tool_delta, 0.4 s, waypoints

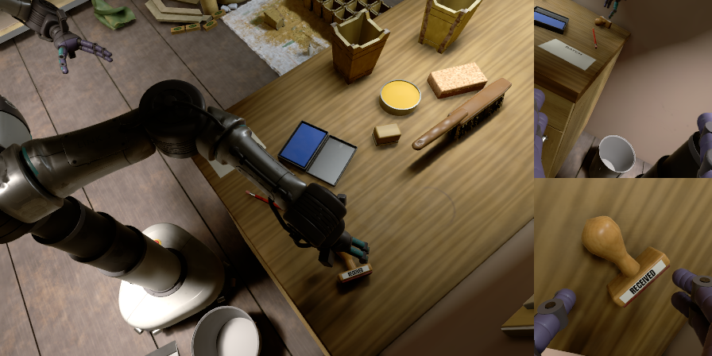R 73 554 133, 30 95 -6, 91 -31 -27, 56, tips 0 -34 96, 8 33 97, -8 33 97. L -445 473 544, 68 19 -70, -63 -33 -70, 83, tips 0 50 96, 8 -49 97, -8 -49 97. Camera 628, -9 89 45, 99 10 0

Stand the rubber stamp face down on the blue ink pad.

R518497502509473459501t500500500i500500500m500500500 L500500500
